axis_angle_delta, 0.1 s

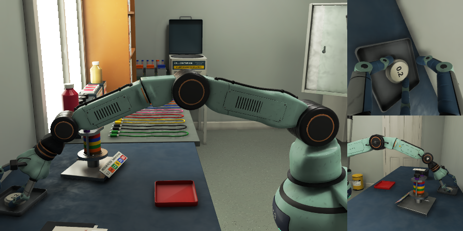R 820 55 31, 65 4 -76, 44 -84 33, 60, tips 0 -38 147, 31 18 146, -34 21 147. Base. Camera 416 1029 516, -5 -96 -26, -100 5 0

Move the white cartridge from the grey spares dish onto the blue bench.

position: 0.0 0.0 0.0; rotation: -0.89 -0.44 0.07 0.1; gripper: 4.4; thumb: 0.0 0.4 -0.2; index: -0.4 -0.2 -0.2; middle: 0.7 -0.7 -0.3
base: 0.0 0.0 0.0
